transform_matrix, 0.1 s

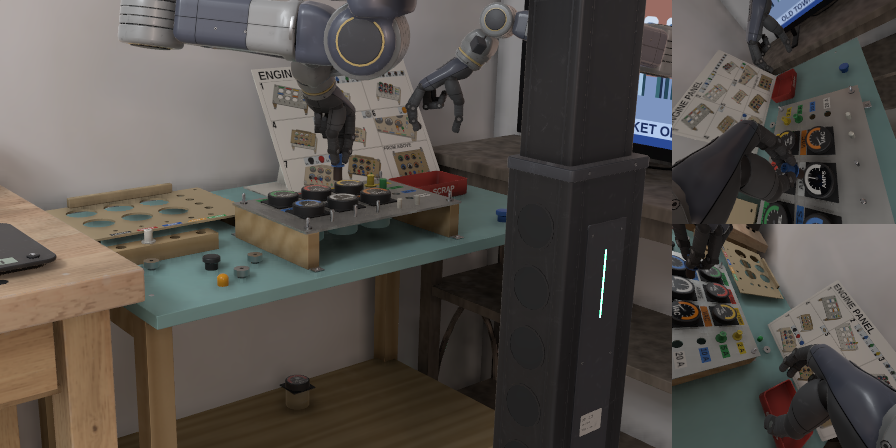R 452 -269 173, 0 0 -100, 79 62 0, 62, tips 15 8 124, 24 85 125, 6 85 125, -10 40 66, -21 39 60. L 392 22 154, 0 0 -100, -51 86 0, 5, tips 15 -33 124, 24 -53 125, 7 -54 125, -10 -43 55, -22 -42 51. Base. Camera -924 1022 500, 77 -58 -27, -60 -80 1
right matrix: -0.618 0.786 0.002 0.452 0.786 0.618 -0.001 -0.269 -0.002 0.001 -1.000 0.173; gripper: 0.062; thumb: 0.015 0.008 0.124; index: 0.024 0.085 0.125; middle: 0.006 0.085 0.125; ring: -0.010 0.040 0.066; little: -0.021 0.039 0.060
left matrix: -0.862 -0.508 0.002 0.392 -0.508 0.862 0.003 0.022 -0.003 0.002 -1.000 0.154; gripper: 0.005; thumb: 0.015 -0.033 0.124; index: 0.024 -0.053 0.125; middle: 0.007 -0.054 0.125; ring: -0.010 -0.043 0.055; little: -0.022 -0.042 0.051
base: 0.000 0.000 0.000

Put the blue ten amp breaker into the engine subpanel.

right index: 0.024 0.086 0.125; ring: -0.010 0.041 0.065
left matrix: -0.860 -0.511 0.001 0.389 -0.511 0.860 -0.001 -0.031 -0.001 -0.001 -1.000 0.157; gripper: 0.000; thumb: 0.018 -0.047 0.119; index: 0.021 -0.045 0.122; middle: 0.006 -0.048 0.122; ring: -0.010 -0.044 0.055
